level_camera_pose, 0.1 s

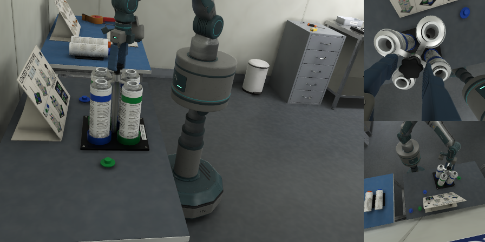R -178 508 1347, 0 100 0, 34 0 94, 59. Base. Camera 1584, 7 48 88, 99 -15 0
R456627587500600500534500594059 B500500500

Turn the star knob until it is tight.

R454627587500600500503500600059
